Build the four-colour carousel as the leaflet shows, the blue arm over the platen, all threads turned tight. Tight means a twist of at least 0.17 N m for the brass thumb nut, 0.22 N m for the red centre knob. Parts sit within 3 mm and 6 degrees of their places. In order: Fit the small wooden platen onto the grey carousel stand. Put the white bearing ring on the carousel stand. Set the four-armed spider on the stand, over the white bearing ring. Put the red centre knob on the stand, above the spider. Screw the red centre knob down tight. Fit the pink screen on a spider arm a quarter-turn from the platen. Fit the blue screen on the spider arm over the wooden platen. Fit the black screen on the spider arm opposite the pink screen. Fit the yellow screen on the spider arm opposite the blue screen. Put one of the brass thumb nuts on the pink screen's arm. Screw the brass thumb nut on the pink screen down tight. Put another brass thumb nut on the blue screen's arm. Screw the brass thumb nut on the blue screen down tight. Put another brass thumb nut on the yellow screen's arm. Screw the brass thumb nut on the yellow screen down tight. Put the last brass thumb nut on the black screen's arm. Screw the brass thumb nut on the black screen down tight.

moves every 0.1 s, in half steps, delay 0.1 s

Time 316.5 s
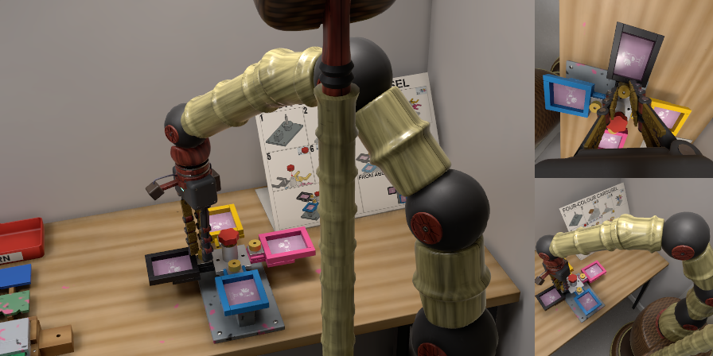C533 R453738557501600499455501589023e522618497

R503496497500538500500
R503496497500538500500
R503496497500544500510
R503496497500572500509
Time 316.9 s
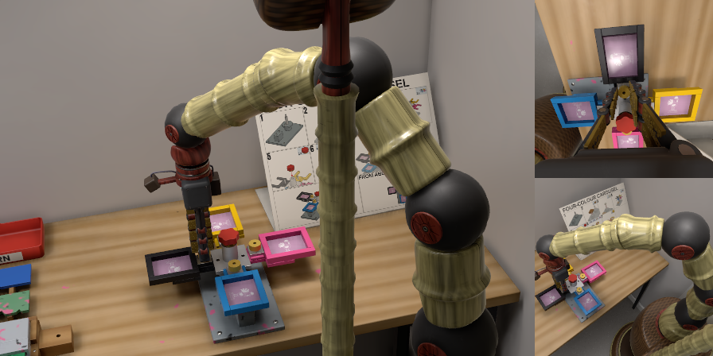C533 R453738557501600499485501599023e522618497

R503496497500584500500
R503496497500516500500
R503496497500436500500
R501496499500422500500
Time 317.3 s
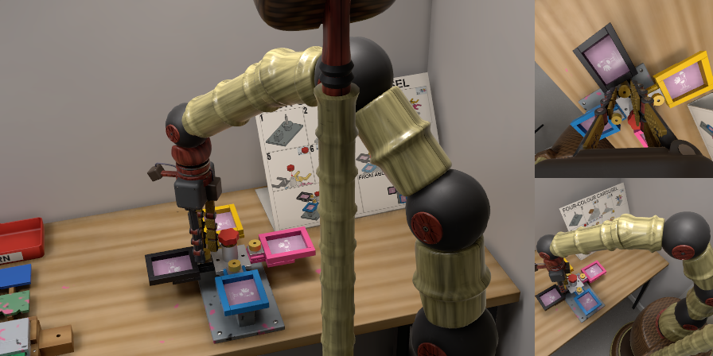C533 R453738557500600499522501598032e522618497

R501496499500444500500
R501496499500458500500
R501496499501462501500
R504498499501462501500
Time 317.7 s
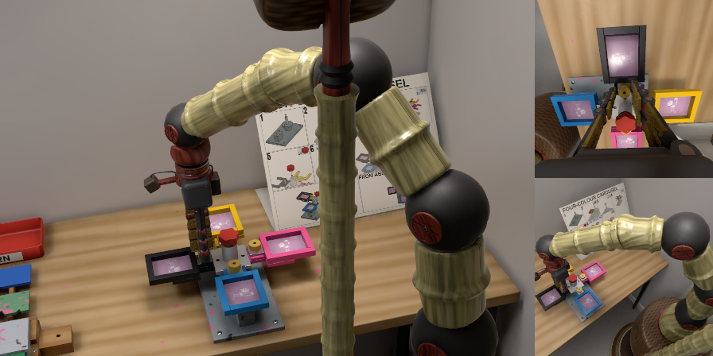C533 R453738557501600499475502597032e522618497

R504498499500456500500
R503496497500430500500
R501496499499400501486
R503496497499386501500
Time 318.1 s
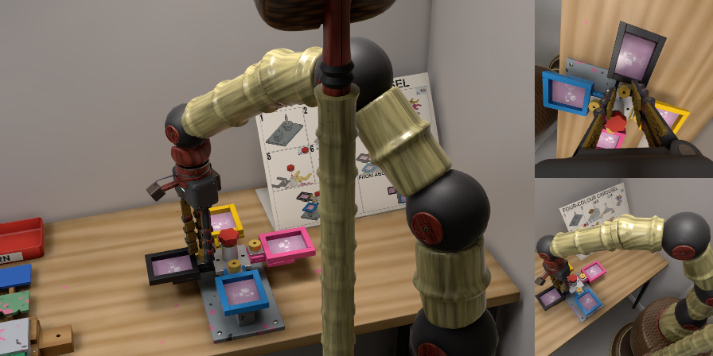C533 R453738557501600499439501579032e522618496

R504496499500400500500
R501496499500482500500
R501496499500568500500
R501496499500610500500
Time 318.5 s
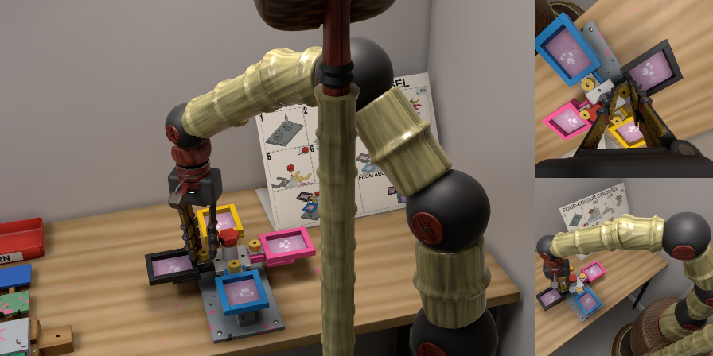C533 R453738557501600499406501535023e522618496

R501496499501618499500
R501496499501618499494
R503496497500618500510
R503496497500618500509
